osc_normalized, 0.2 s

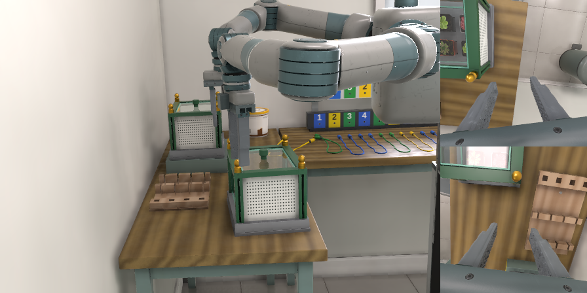R 571 -122 236, 0 0 -100, 99 13 0, 60. L 482 297 238, 0 1 -100, -39 92 1, 60. Base. Camera 334 1522 586, 15 -96 -25, -99 -14 -5

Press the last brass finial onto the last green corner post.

done
